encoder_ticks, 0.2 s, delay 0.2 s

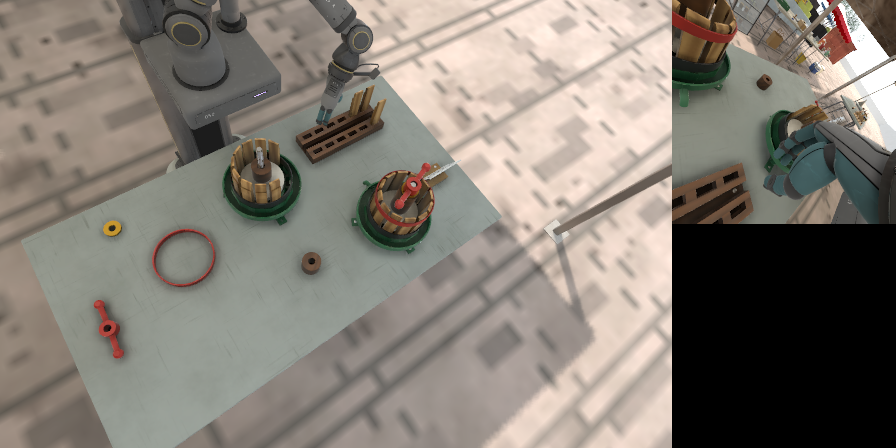R joints -60 26 -12 106 -27 68 122, 360 213 947, -11 -1 -99, 47 -88 -4, 23, tips 13 21 105, 20 57 106, 6 57 106. Torso joints 580. Base. Camera 856 -231 1775, -25 32 -92, 56 82 13
1367,2344,1908,3259,1738,2821,3441,23,13,21,105,20,57,106,6,57,106,580,0,0,2048

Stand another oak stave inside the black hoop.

1241,2280,1976,3401,1501,2606,3392,23,13,21,105,20,57,106,6,57,106,580,0,0,2048
